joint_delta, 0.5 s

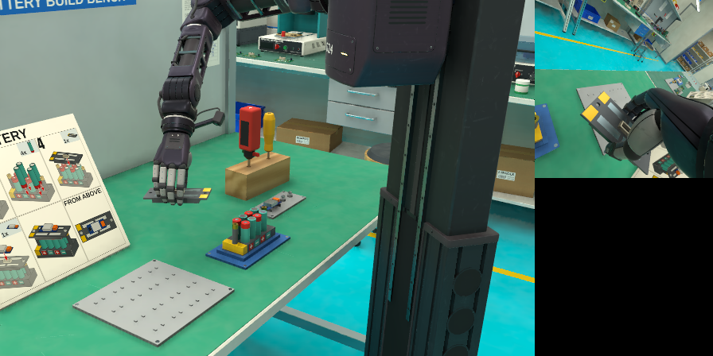R joints 74 60 -118 114 69 -20 -11, 371 -144 150, 0 0 -100, 35 94 0, 45, tips 13 10 104, 17 68 105, 3 68 105, -10 69 102, -23 66 92. Torso joints 834. Base. Camera 558 960 605, -29 -89 -35, -95 30 3

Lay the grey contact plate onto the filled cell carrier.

R500500500500501500499485t500518497i501491499m500495499r500497499l500500500 B501575355
